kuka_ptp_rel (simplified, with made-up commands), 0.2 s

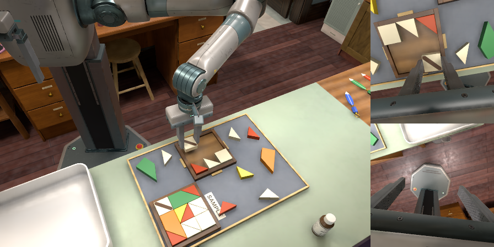R joints 109 11 -72 121 -63 98 -65, 361 24 319, 0 0 -100, 0 -100 0, 128. L joints -20 96 8 129 86 -77 62, 389 480 63, 0 0 -100, 36 -93 0, 42. Torso joints 724. Base. Camera 923 447 776, -65 3 -76, 4 100 0

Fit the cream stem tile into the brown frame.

R: PTP_REL {A1 0.04, A2 -0.06, A3 0.01, A4 0.00, A5 0.03, A6 -0.01, A7 0.06}
L: PTP_REL {A1 0.36, A2 -0.34, A3 -0.16, A4 0.14, A5 -0.08, A6 -0.30, A7 0.54}
L: GRIP(33.8)
